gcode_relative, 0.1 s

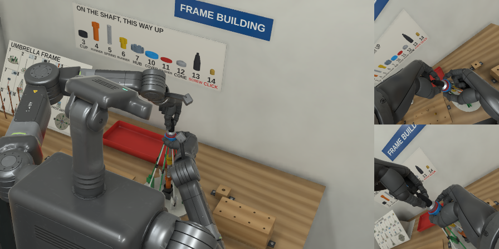R 547 74 281, 41 88 -26, 91 -42 0, 22, tips 15 21 124, 15 72 125, 6 45 62, -11 43 56, -22 42 51. L 548 80 328, -2 0 -100, -100 0 2, 5, tips 13 -34 125, 18 -62 126, 7 -45 69, -10 -41 61, -21 -40 56. Base. Camera -572 -457 1247, 74 32 -59, 44 -90 6

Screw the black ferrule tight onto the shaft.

T1 G91 G1 X0.0 Y0.0 Z0.0 A0.0 B0.0 C0.0 S7.4
T2 G91 G1 X0.0 Y0.0 Z0.0 A0.0 B0.0 C0.0 S0.0
T2 M100 (thumb) -0.2 -1.3 0.2
T2 M100 (index) 1.0 0.0 0.1
